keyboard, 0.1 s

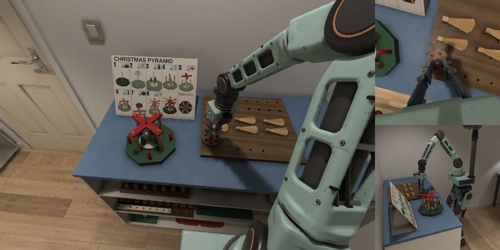R 110 587 493, -8 99 15, 91 1 42, 30. Base. Head 5 48. Camera 680, 0 74 67, 100 0 0

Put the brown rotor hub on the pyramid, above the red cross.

> f7 w1
